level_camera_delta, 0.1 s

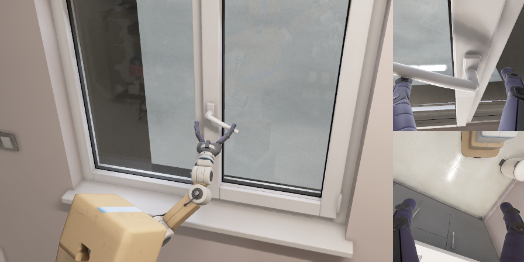R 158 982 426, 0 100 0, -13 0 99, 126, tips 0 -74 146, 0 74 147. L 49 821 1482, 22 -38 90, -97 4 26, 126, tips 0 74 146, 0 -76 146. Camera 2342, -1 50 87, 100 3 0

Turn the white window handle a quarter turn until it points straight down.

R500500501500500500500 L486529510500498509495t500500500i500503501
